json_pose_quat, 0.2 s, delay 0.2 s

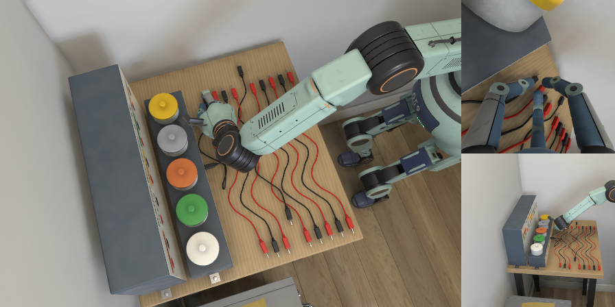R 638 -112 39, 14 -81 -56, -80 -43 42, 16, tips 0 -16 147, 14 8 147, -14 8 147. Camera 668 385 1026, -6 -33 -94, -97 22 -2
{"arm": {"position": [0.638, -0.112, 0.039], "rotation": [0.383, 0.802, -0.373, 0.268], "gripper": 0.016, "thumb": [0.000, -0.016, 0.147], "index": [0.014, 0.008, 0.147], "middle": [-0.014, 0.008, 0.147]}}

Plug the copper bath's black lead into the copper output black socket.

{"arm": {"position": [0.640, -0.128, 0.019], "rotation": [0.383, 0.802, -0.372, 0.268], "middle": [-0.014, 0.008, 0.146]}}
